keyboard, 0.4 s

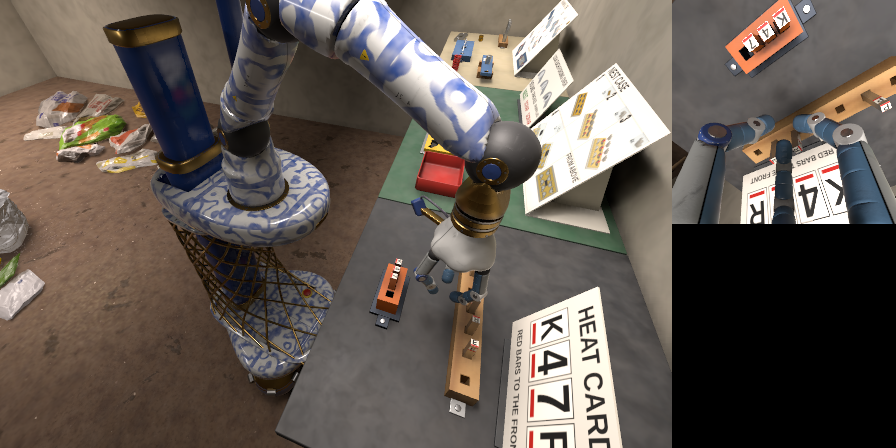R 181 438 289, 0 100 0, 100 0 10, 23, tips 0 -20 146, 17 10 147, -17 10 147. Base. Camera 558, -1 71 71, 100 1 0

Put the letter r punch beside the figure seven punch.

> d43 f8 s29 e22
